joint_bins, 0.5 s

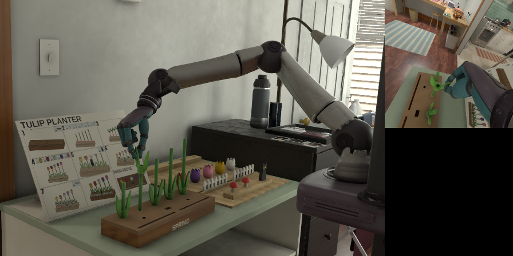R joints 5 53 56 72 -5 51 -39, 518 373 202, -26 11 -96, 24 97 4, 0, tips 15 40 124, 16 55 125, 7 46 63, -10 43 55, -22 42 51. Torso joints 612. Base. Camera -331 1245 495, 60 -78 -17, -79 -61 5

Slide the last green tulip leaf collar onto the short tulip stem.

128 134 126 131 126 121 125 0 128 128 128 128 128 128 128 128 128 128 128 128 128 128 128 128 128 128 128
